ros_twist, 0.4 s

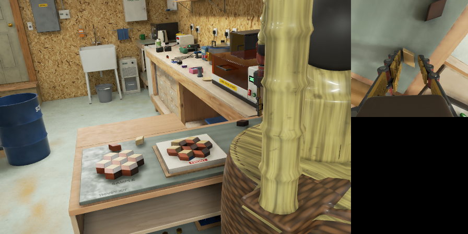R 565 -480 50, -1 0 -100, 97 25 -1, 38. Base. Camera -221 449 499, 80 -49 -35, -55 -83 -7

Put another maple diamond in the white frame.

twist: {linear: {x: 0.000, y: 0.000, z: -0.003}, angular: {x: 0.00, y: 0.00, z: 0.00}}
gripper: {position: 0.017}
cmd_vel: {linear: {x: 0.000, y: 0.000}, angular: {z: 0.000}}
